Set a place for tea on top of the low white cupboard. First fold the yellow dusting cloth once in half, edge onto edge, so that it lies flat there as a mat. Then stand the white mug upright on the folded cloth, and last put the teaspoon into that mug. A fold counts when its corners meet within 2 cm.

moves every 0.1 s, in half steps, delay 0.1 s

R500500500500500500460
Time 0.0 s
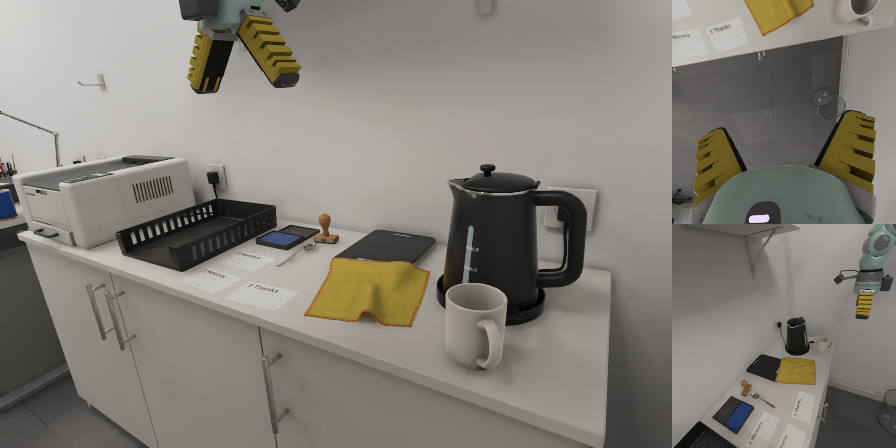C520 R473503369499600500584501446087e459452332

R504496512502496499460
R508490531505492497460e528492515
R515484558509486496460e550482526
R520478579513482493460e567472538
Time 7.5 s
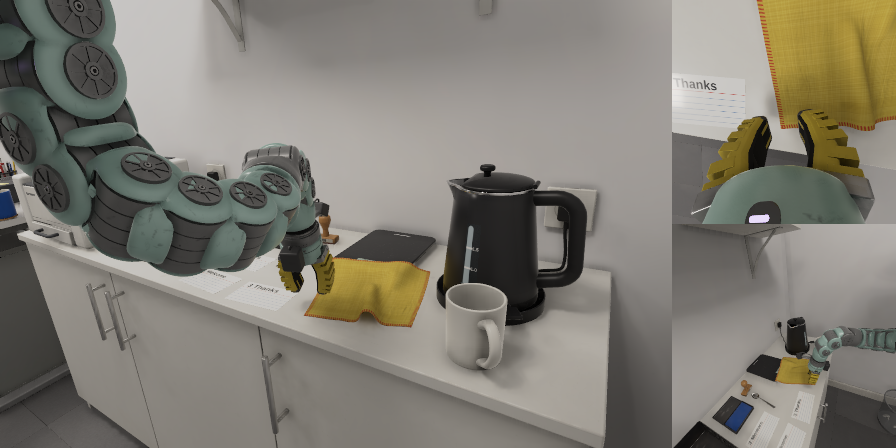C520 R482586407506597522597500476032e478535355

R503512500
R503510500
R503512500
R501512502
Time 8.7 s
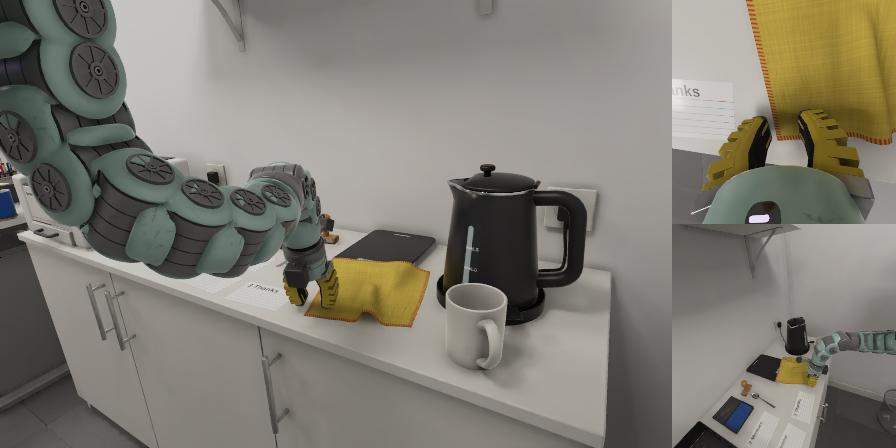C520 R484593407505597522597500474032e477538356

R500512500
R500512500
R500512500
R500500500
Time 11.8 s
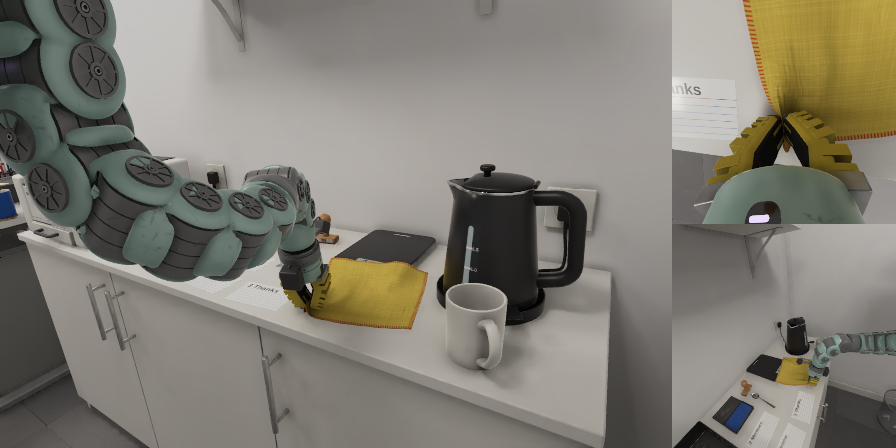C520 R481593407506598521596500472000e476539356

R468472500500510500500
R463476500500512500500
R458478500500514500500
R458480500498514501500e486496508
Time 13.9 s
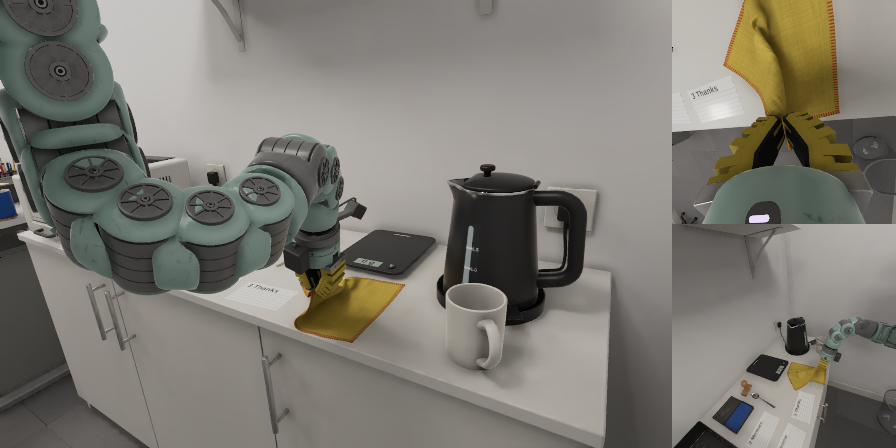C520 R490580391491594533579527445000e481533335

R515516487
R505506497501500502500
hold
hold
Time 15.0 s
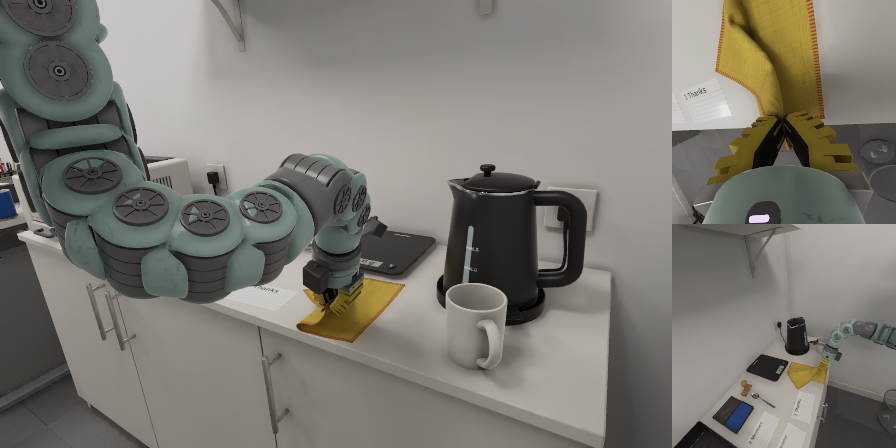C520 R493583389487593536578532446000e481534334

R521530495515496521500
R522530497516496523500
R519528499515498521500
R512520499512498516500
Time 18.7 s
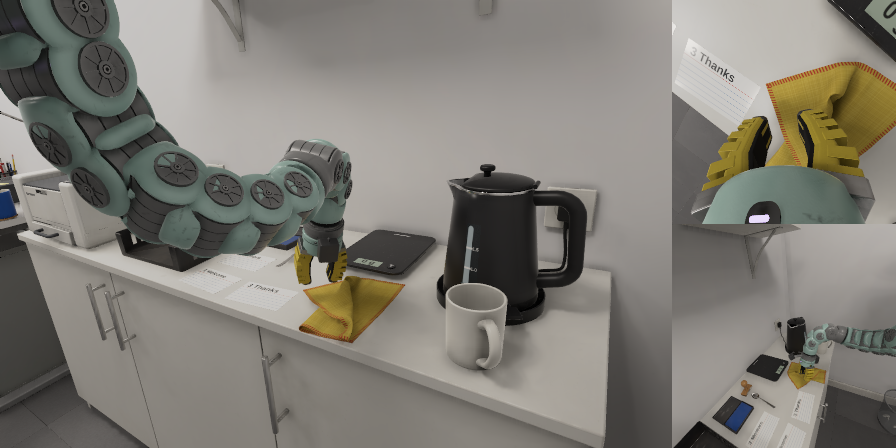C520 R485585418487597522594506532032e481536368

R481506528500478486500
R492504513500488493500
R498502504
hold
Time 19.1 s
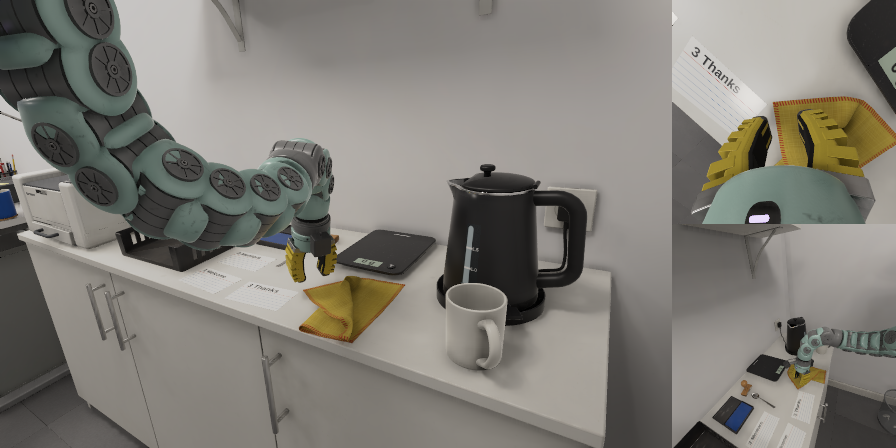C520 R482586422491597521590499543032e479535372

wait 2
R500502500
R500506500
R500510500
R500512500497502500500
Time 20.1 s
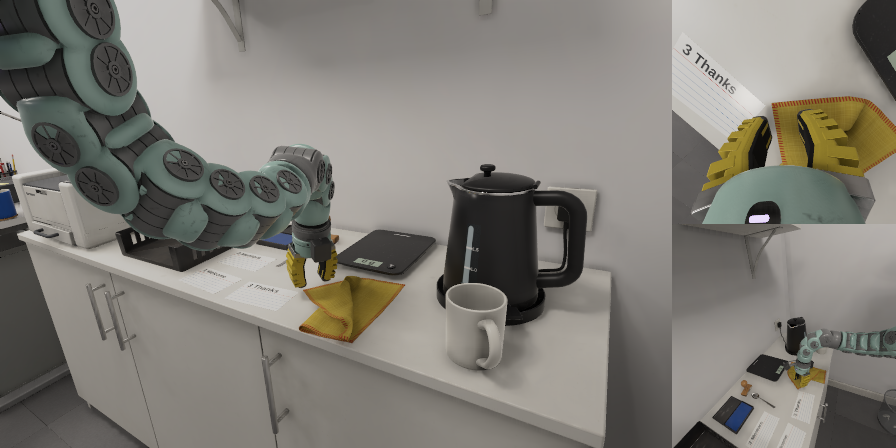C520 R482589422491598520591500541032e478537372

R501512502
R500512500500502500500
R500512500
R500512500
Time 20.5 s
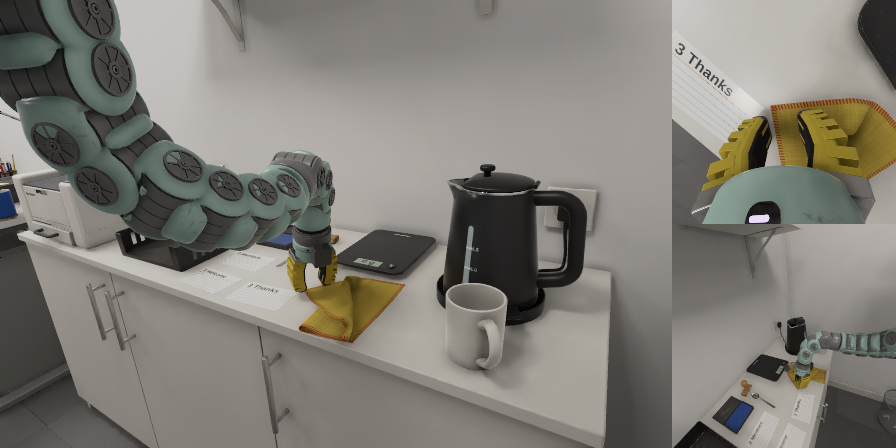C520 R482592422491598520591500540032e477538373

R500512500
R499512498
R499512498
R498510501
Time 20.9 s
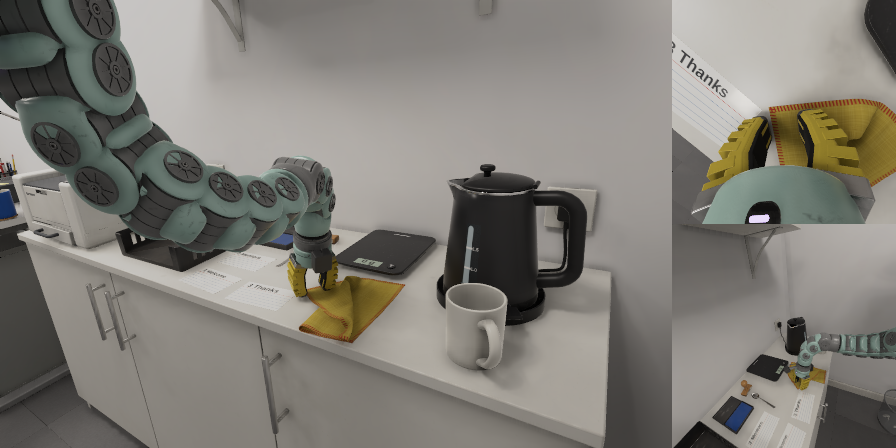C520 R482595422491598520592500540032e477539373

R500510503
R500500500
hold
hold
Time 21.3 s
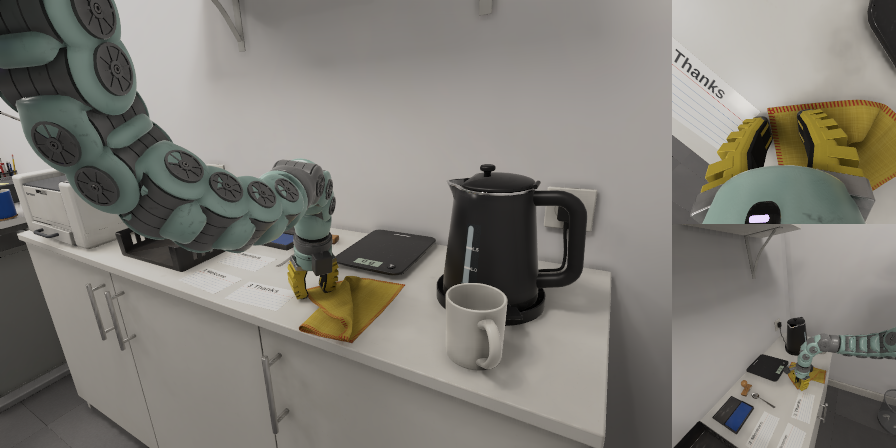C520 R483595422491598520592500540031e477539373

hold
hold
hold
R498504501
R498506501
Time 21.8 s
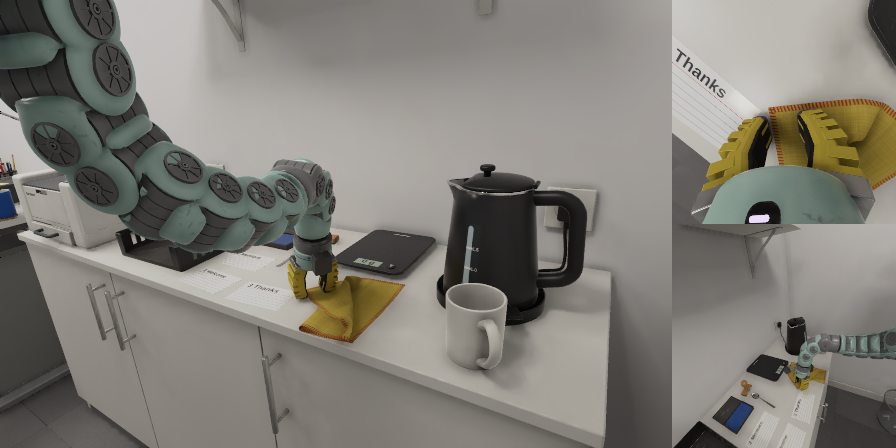C520 R483595422491598520592500540031e477539373

hold
hold
R499504498500500500468
hold
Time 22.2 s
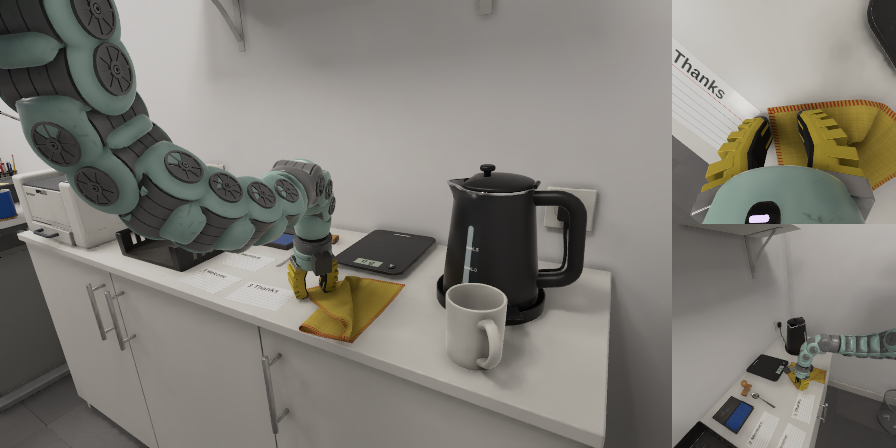C520 R483595422492598520592499540031e476539373

hold
hold
hold
hold
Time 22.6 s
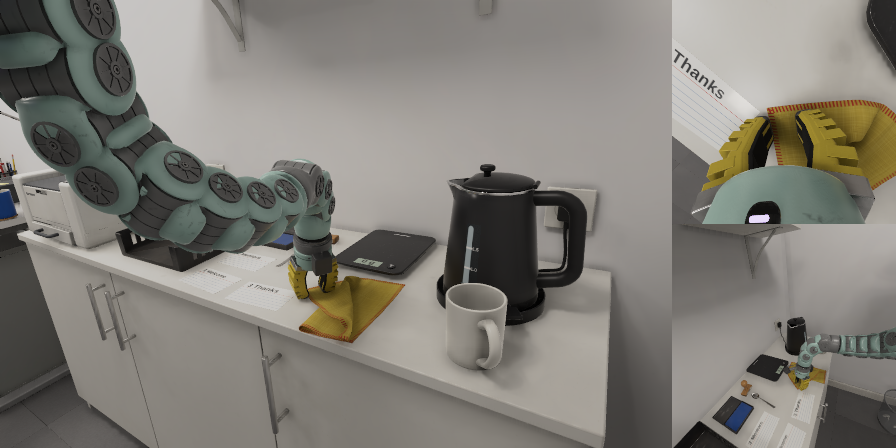C520 R483595422492598520592499540024e476539373

R496504498500500503500
hold
hold
hold
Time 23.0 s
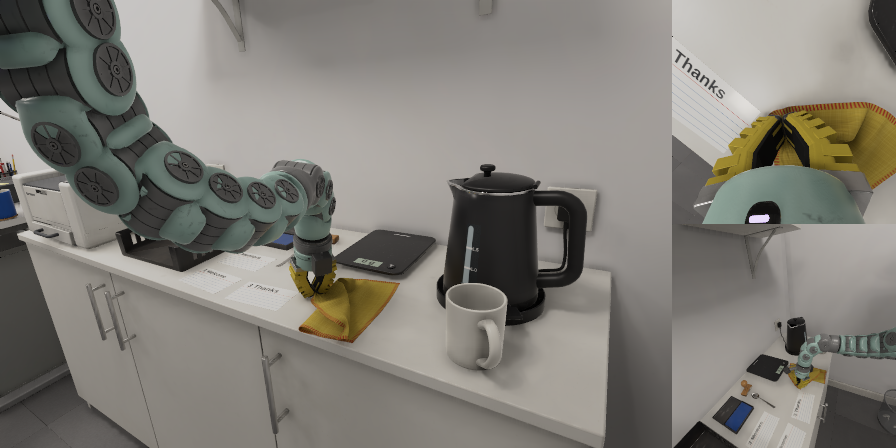C520 R482595422491598520592500540000e477539373

hold
hold
hold
R507482495500508500500
R513462491500518500500
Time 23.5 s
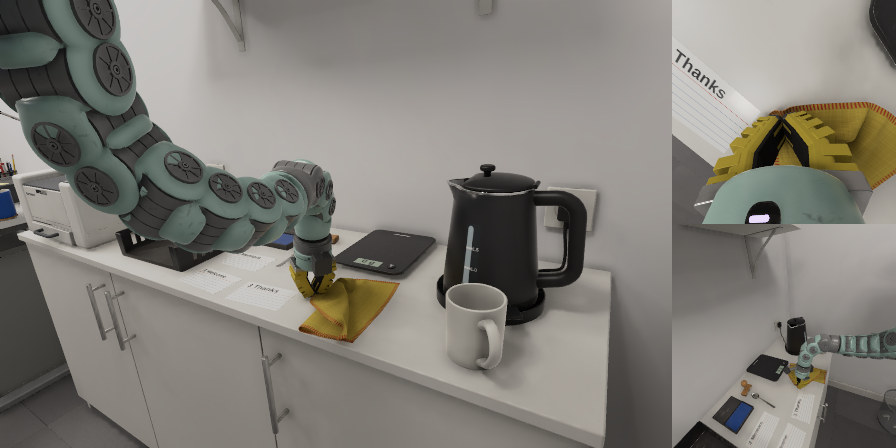C520 R482595422491598520592500540000e477539373

R522446487501530502500
R532444487501538504500
R547450496503548508500
R558466503504556512500
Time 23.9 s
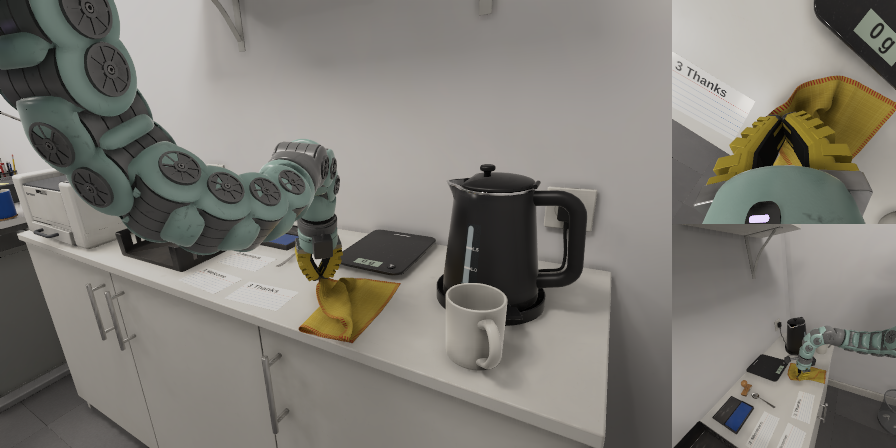C520 R489584420495597523599502513000e481535369

R566482507506560515500
R571494506507560517500
R574506504510558517500
R560510501509544513500
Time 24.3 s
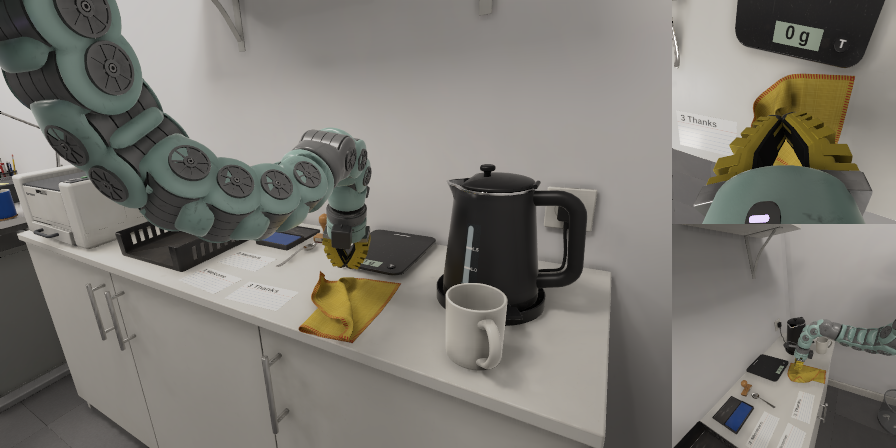C520 R501581421495595529596512476000e485533370

R532508500506522505500
hold
hold
hold
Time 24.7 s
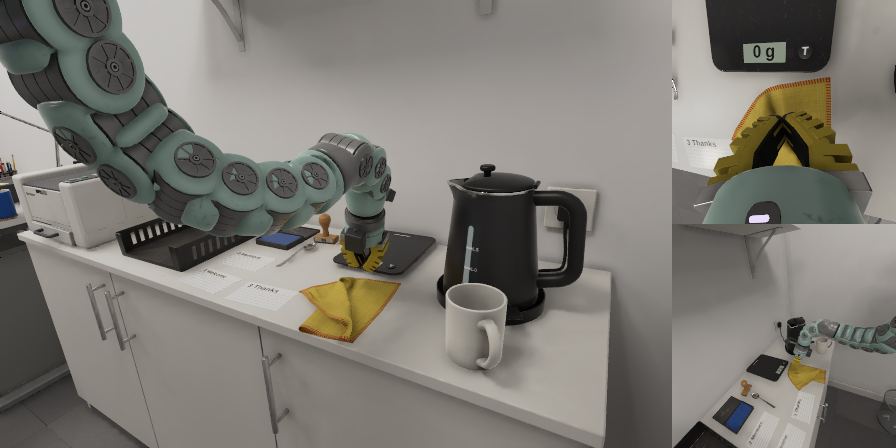C520 R507583421495594534591518463000e488533370

R488500501498486497527
R474502501494470495500
R458504503490454490500
R451506503489444488500
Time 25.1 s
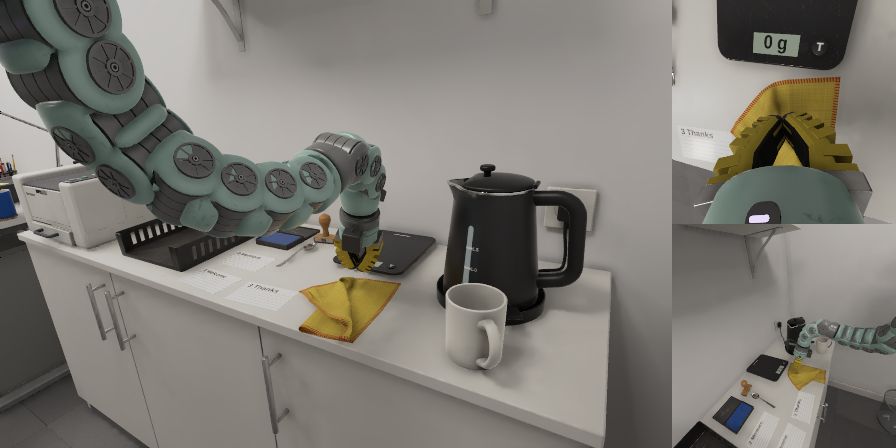C520 R504583421494595530596514476003e487533370

R444506503488440487500
R441508503488438487500
R441514503488438487500
R444522503489442488500
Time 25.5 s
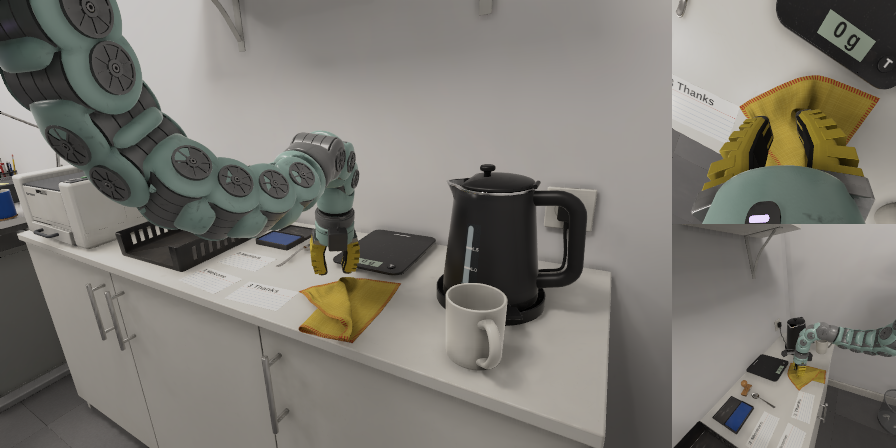C520 R492585422492598519598504518029e483534374

R452524502490454490500
R464520501493468493500
R482512498495484496500
hold
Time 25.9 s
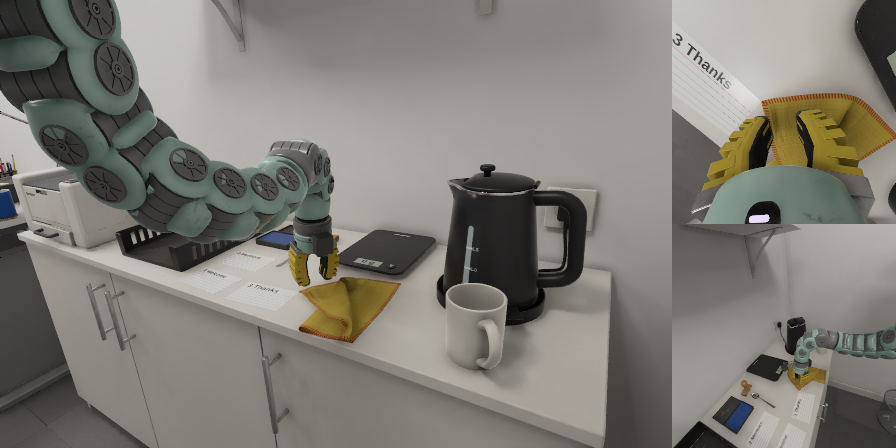C520 R483589422494599511589500546029e477536377

R500500500500500500500
hold
hold
R501504502
R502508503
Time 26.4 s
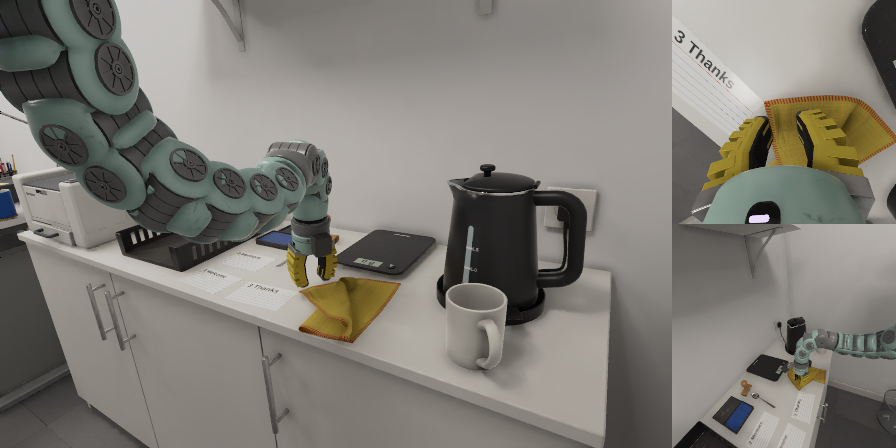C520 R483589422494599511588500547029e476536378

R503512505
R503512505
R503510505
R502510503503500500500
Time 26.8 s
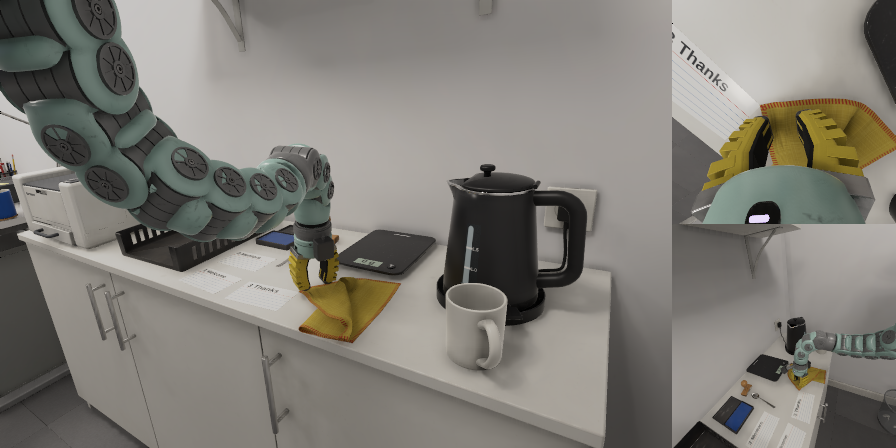C520 R484592423494599510588500547029e476537379

R502510503
R500512500
R498512501
R499512498
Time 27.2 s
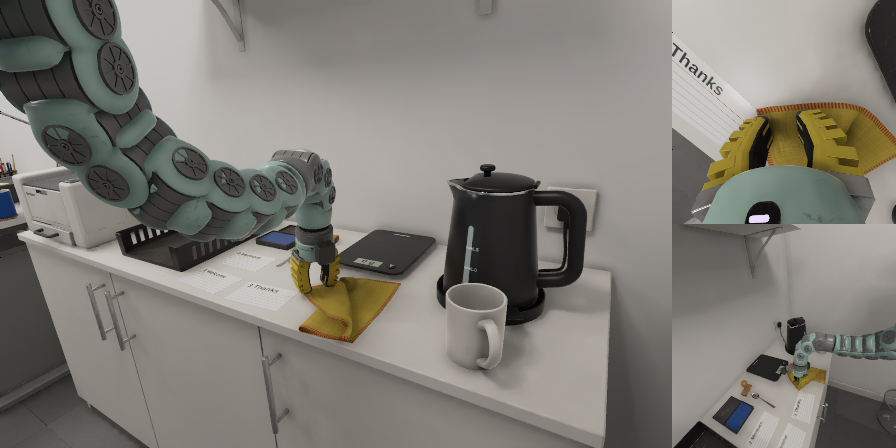C520 R484594424494599511588500547029e475538379

R500512500
R500512500
R500512503
R499500498500500500497
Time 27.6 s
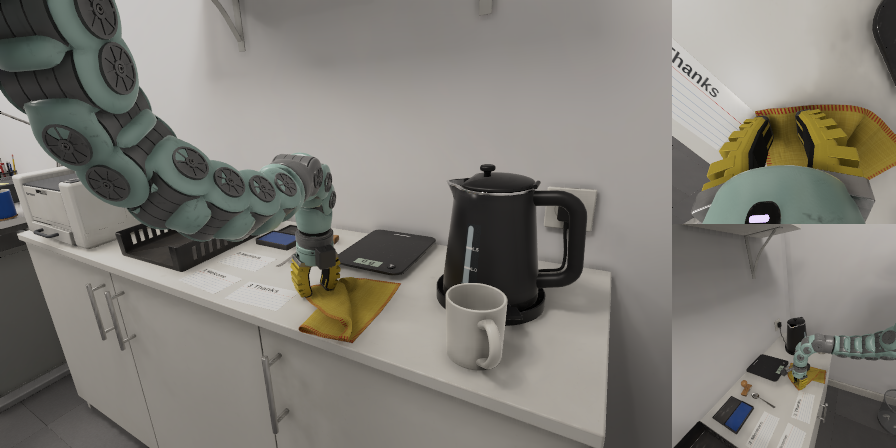C520 R484595424494599511588500547028e475538379

hold
hold
hold
hold
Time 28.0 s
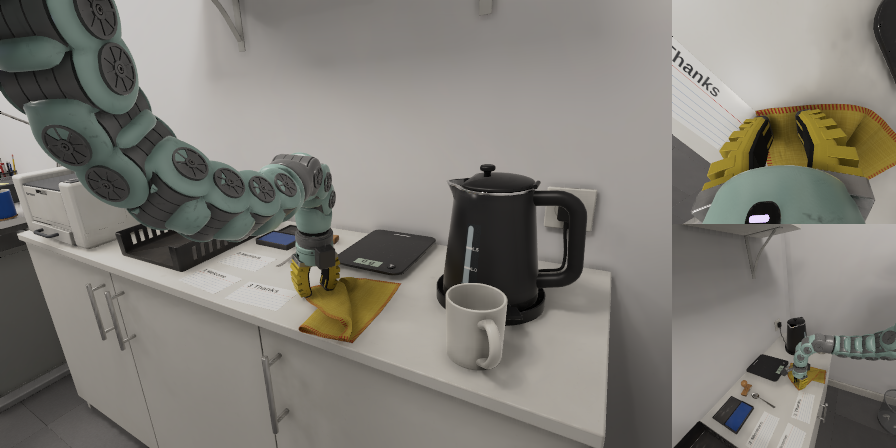C520 R484595424494599511588500547028e475538379

hold
R500504500
R500508500
hold
hold
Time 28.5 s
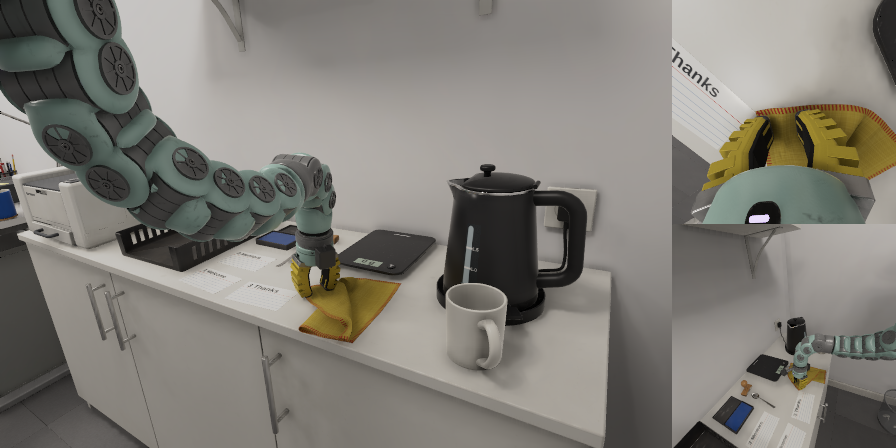C520 R484595424494599511589500547027e475538379

hold
R499508498500500500490
R499508498500500500490
R499506498500500500490
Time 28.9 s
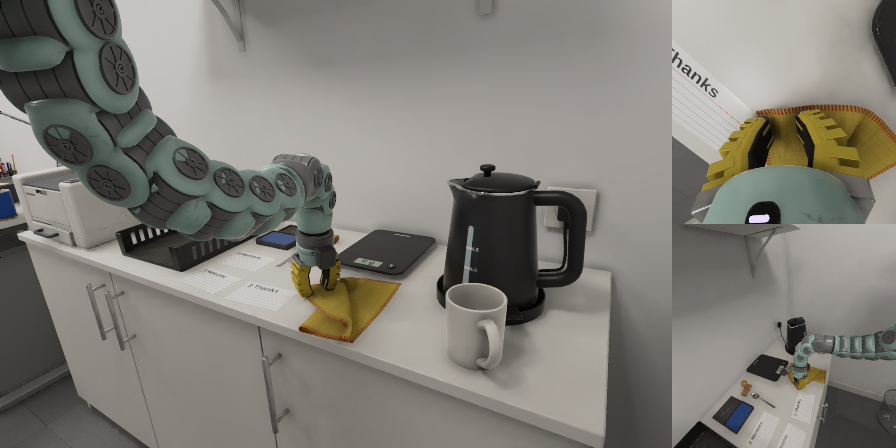C520 R484595424494599511589500546027e475538380

hold
R499506498500500500490
R499506498500500500490
R498506497500500500490
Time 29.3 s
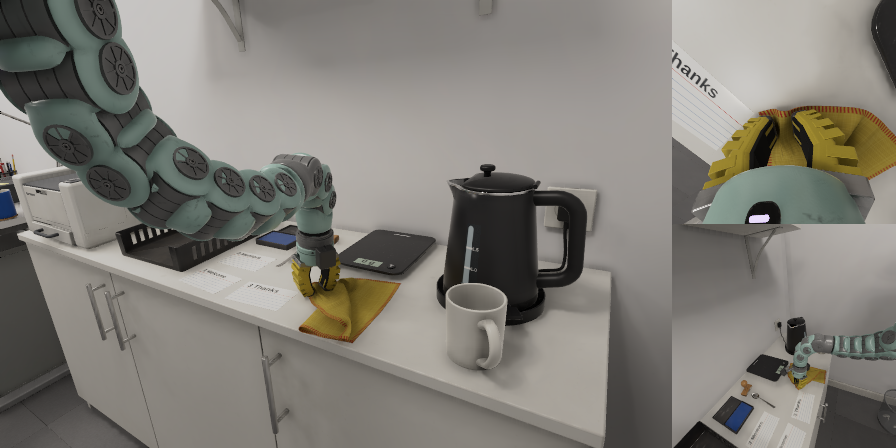C520 R484596424494599511589500546018e475538380

R498506497500500500490
R499506498500500500493
R499506498500500500495
hold
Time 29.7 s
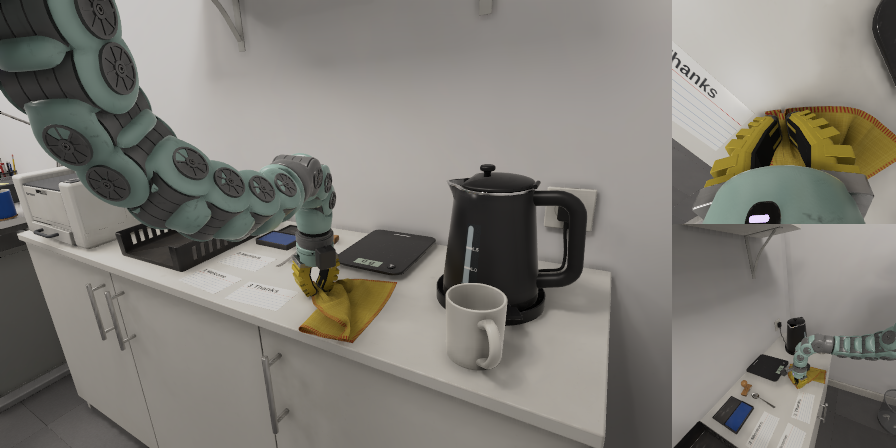C520 R484596424494599511589500546007e475538380

hold
hold
hold
hold
hold
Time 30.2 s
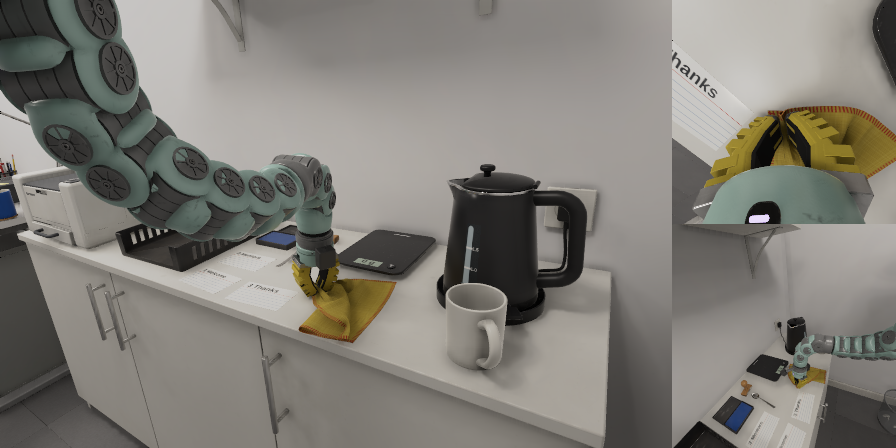C520 R484596424494599511589500546007e475538380

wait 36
R505486494503508500500
R515468490504516502500
R523454488505524504490
R527450490506532505500
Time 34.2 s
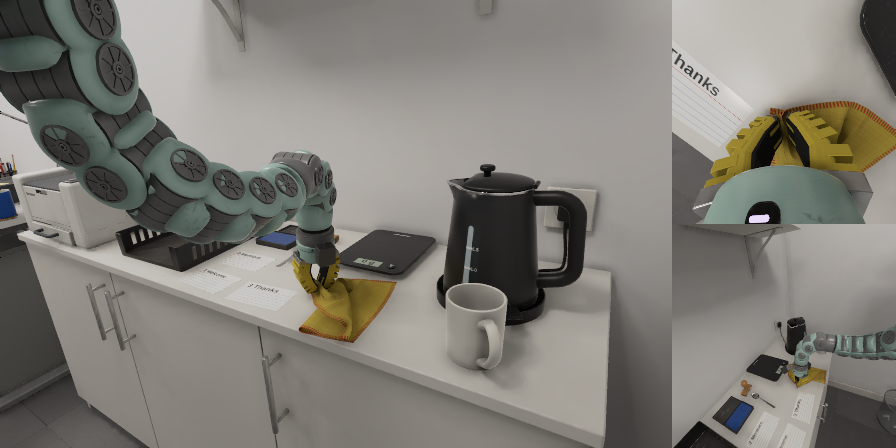C520 R486592422494599514592500540004e478537376

R528454495507542510500
R530466498509552516500
R538478505510558517500
R546490506511558519500
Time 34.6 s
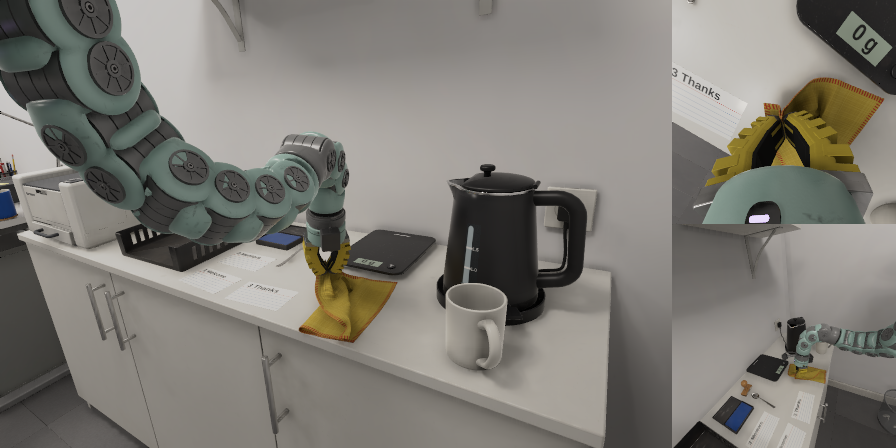C520 R491584422493598520599504514002e481535373

R553502506513556518500
R560512509514552517500
R552516507512540513500
R538512505509528509500
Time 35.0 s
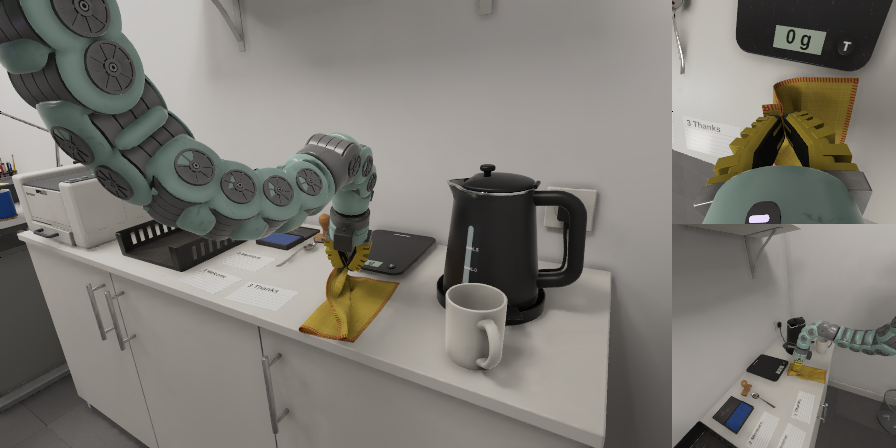C520 R503584423491594533594519472000e487535372

R518506502505516504500
R506502501
hold
hold
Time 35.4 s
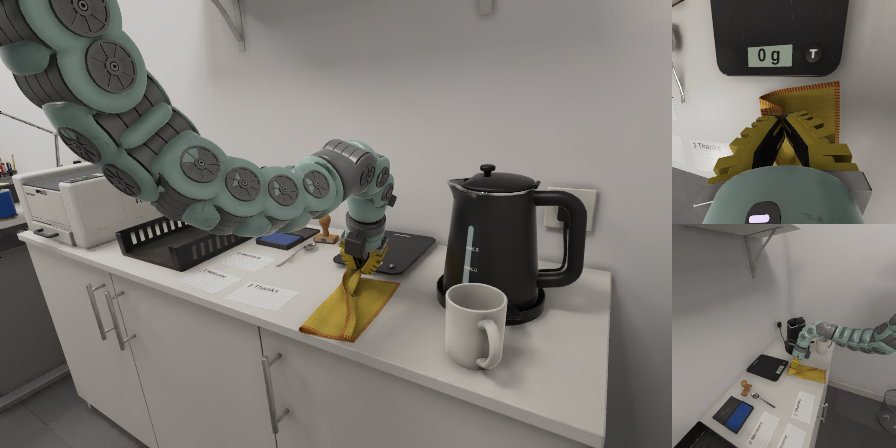C520 R506585424491593537590523463000e487535372

hold
hold
hold
hold
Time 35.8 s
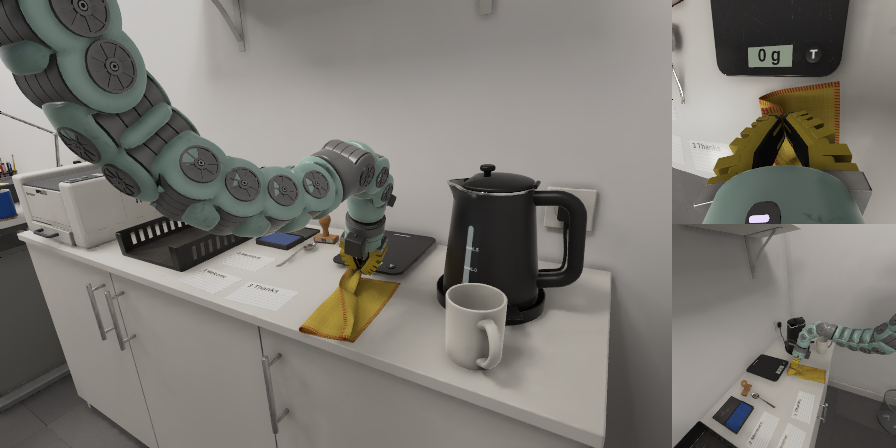C520 R506585424491593537590523463000e487535372

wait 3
R503502500
R511510502501502502500
R521518505502504503500
R528522505505504504500
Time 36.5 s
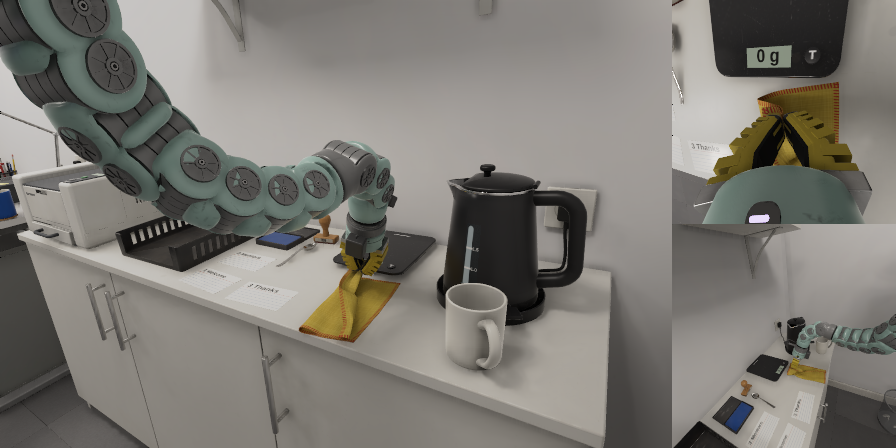C520 R507586424491593537590523463000e488535372

R531522505505504504500
R527524500503504505500
R524518503503504505500
R513510501
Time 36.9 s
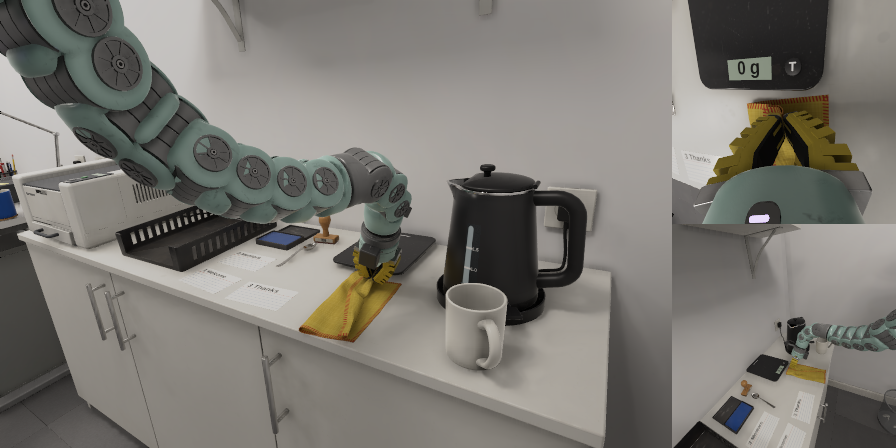C520 R514591425489591541588528461000e491534377

hold
R500502500
hold
hold
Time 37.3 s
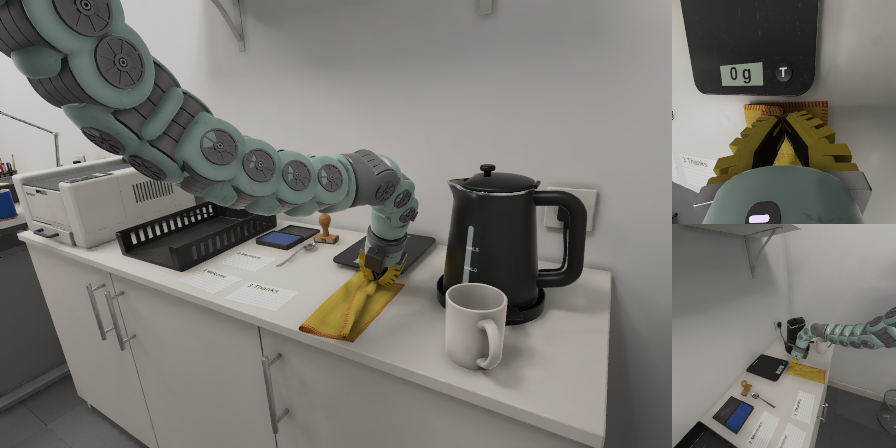C520 R515593425488591541587529461000e492534378

hold
hold
hold
R500500500500502500528
hold
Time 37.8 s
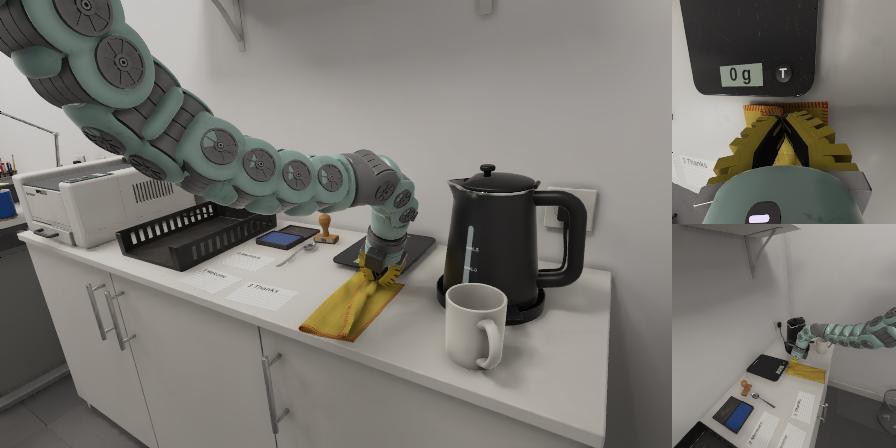C520 R515592425488591541587529461000e492534378

hold
hold
hold
hold
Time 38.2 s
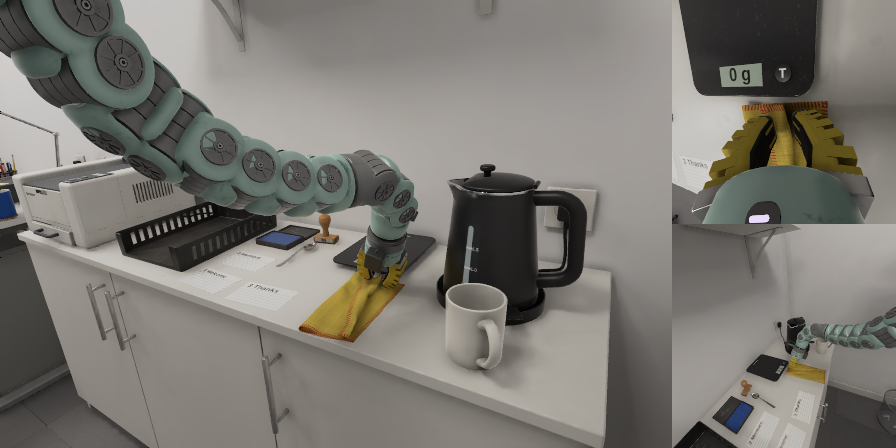C520 R515593425489591541587529460025e491534378

R502496499499500498500
R500486497494502492500
R498476497490504485500
R482472503483504480500
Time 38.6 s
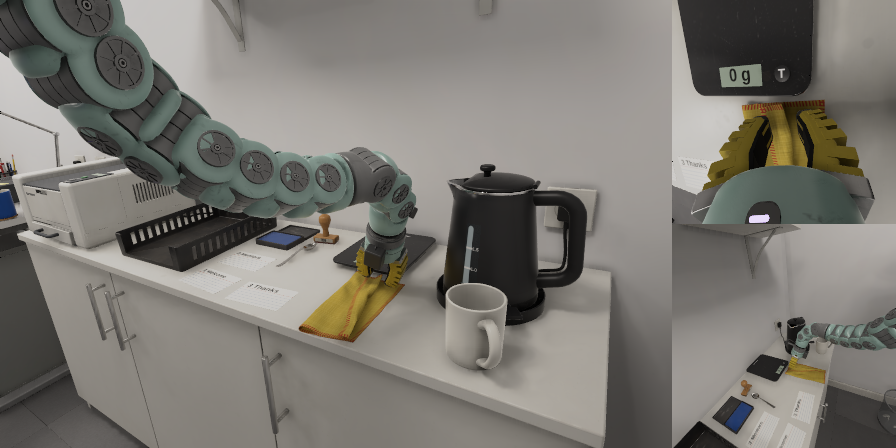C520 R515590425494592538588523458030e490534376

R473476504481506477500
R471480511484506477500
R477490506487506485500
R487494507
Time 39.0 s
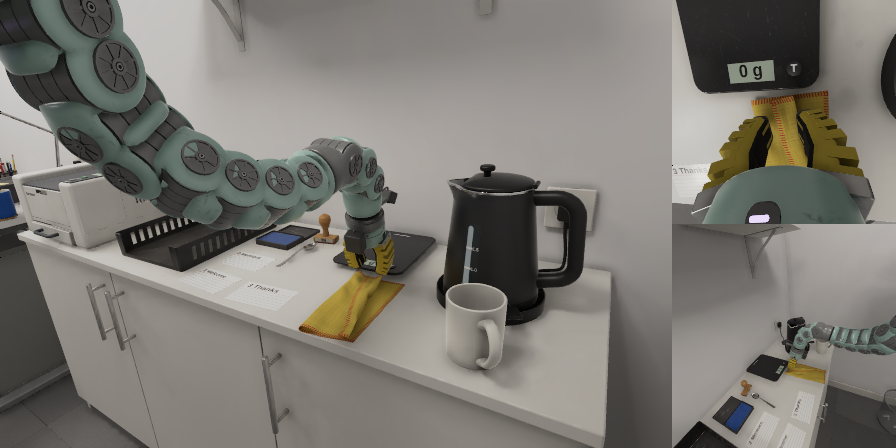C520 R510585426509596528588505454030e485534377

hold
R500500500500500500500
hold
R501502502499498498520
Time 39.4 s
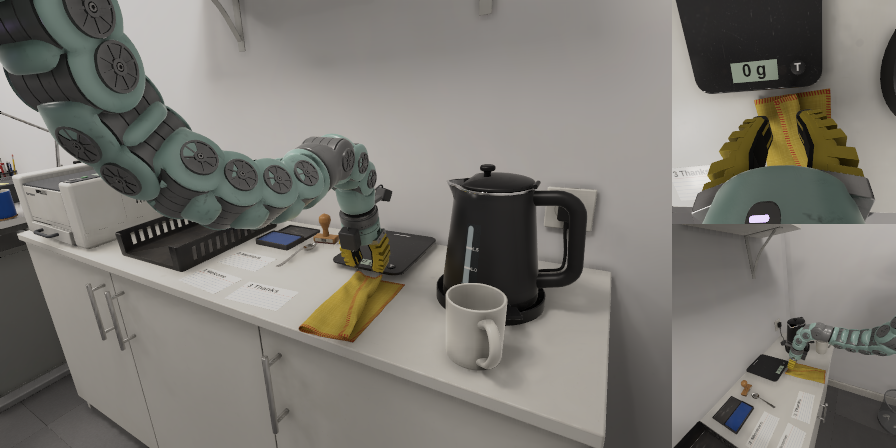C520 R509585426510596526588503452030e483534378

R503506505492496499500
R507510507484492499500
R510514510480490500500
R510520510477488499500
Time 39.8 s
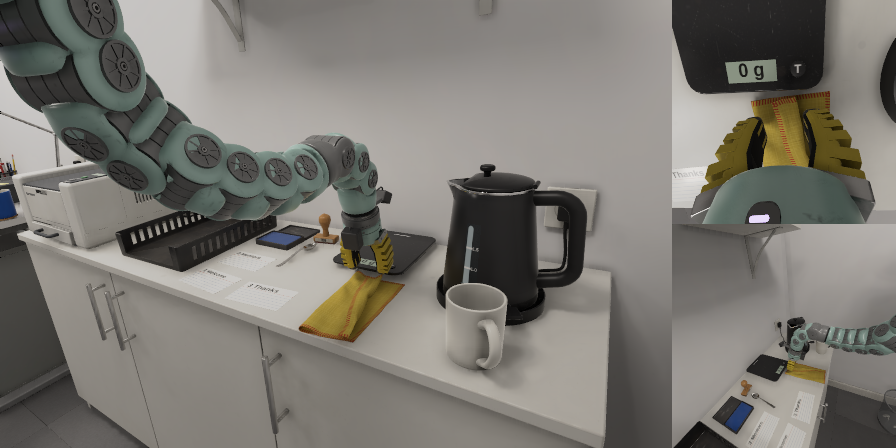C520 R510587427510598519590499456047e483532382

R506524508483490500500
R501526504490494500500
R499526498
R499520498
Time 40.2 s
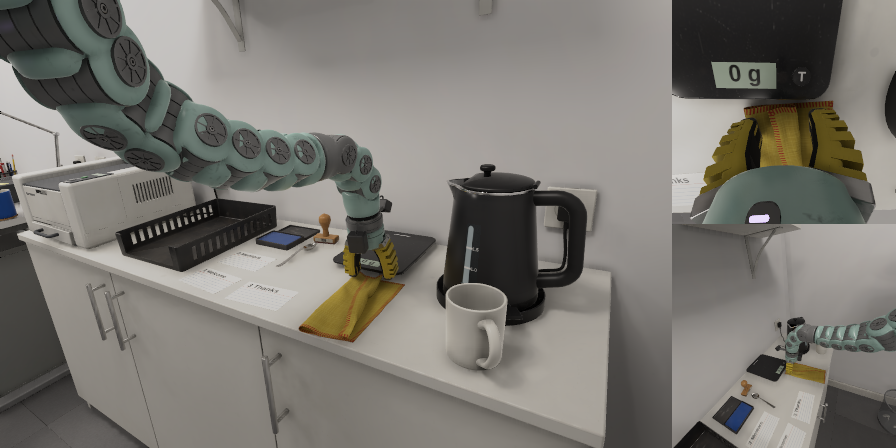C520 R512592429510599510592495461051e481528393

R502512499499500498500
hold
hold
hold
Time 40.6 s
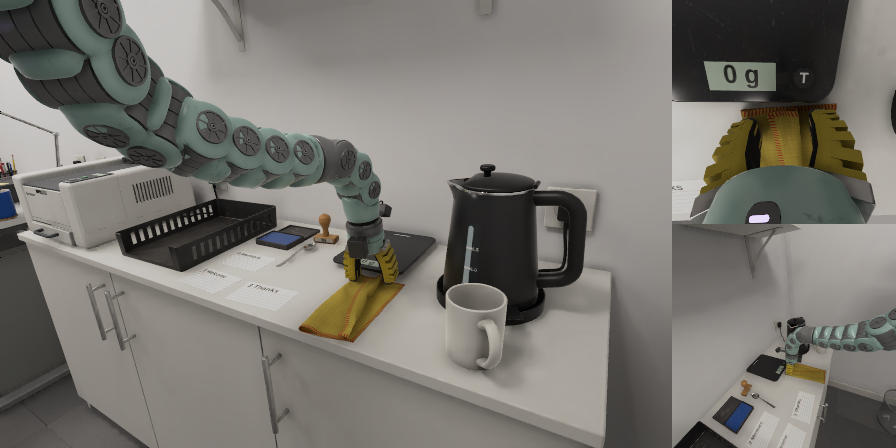C520 R512594429510599509592494461051e481528395

R499502498
hold
R503500498
R511500495
R519500492
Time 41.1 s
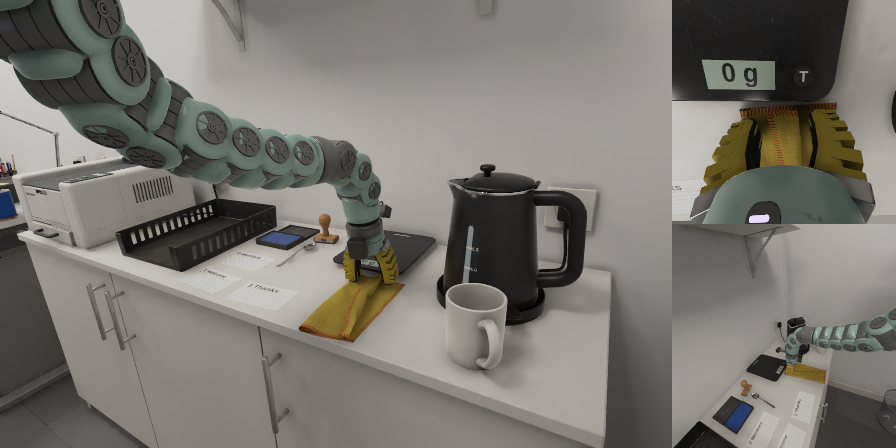C520 R513594428510599509592494461051e481528395

R520500490
R519500492
R518498494
R515498497
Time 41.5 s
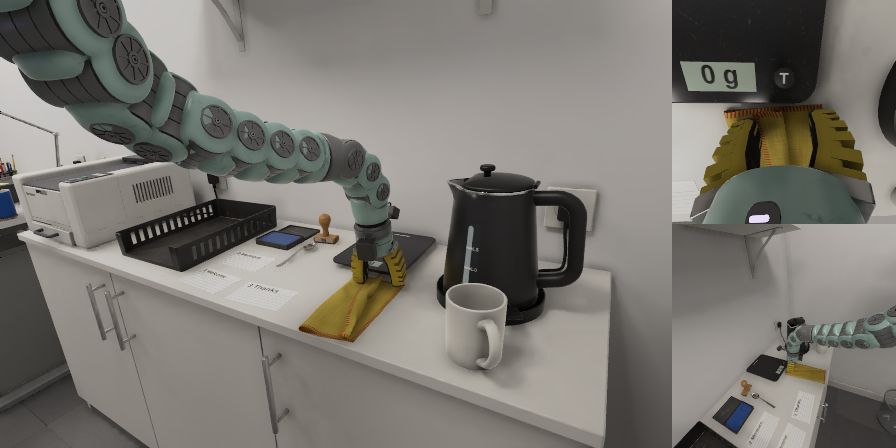C520 R516594426510599509592494461051e483527395

hold
hold
hold
R500496500
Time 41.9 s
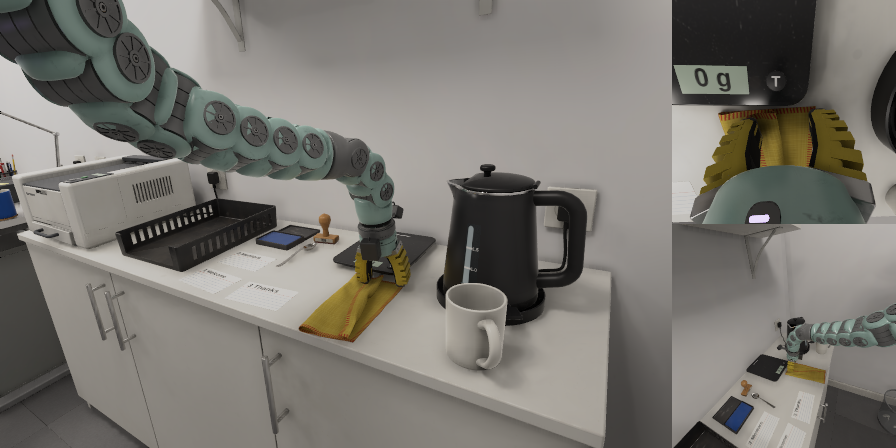C520 R517594426510599509592494461051e484525396

R500482500
R498468497
R489464488501502502500e494500467
R483468476501506502500
